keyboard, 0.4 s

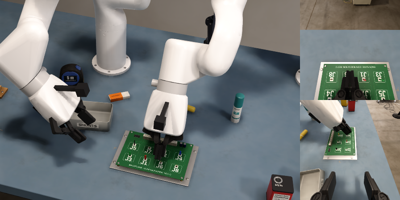R -134 895 907, 68 71 -18, -26 0 -97, 60. L 66 936 873, -15 82 -56, -97 0 26, 1. Camera 996, 3 66 75, 100 -4 0

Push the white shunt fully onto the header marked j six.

L> d2 s3 i4 l1 x1
